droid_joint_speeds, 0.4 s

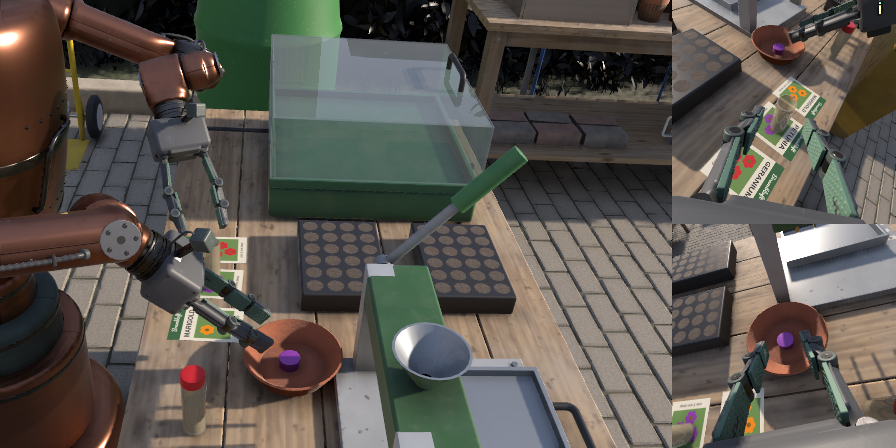R joints -6 93 8 115 -113 40 32, 581 -452 92, 74 4 -67, 6 -100 0, 48. L joints 66 26 -50 111 -127 65 20, 484 -206 107, 30 -71 -64, -92 -39 0, 58. Torso joints 313. Camera 579 -1214 797, 11 82 -56, 99 -8 9

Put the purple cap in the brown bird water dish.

[-0.30, -0.11, 0.51, 0.08, 0.14, 0.20, -0.15, 0.65, 0.09, 0.07, 0.12, 0.11, 0.13, 0.13, 0.06, 0.58, 0.000]
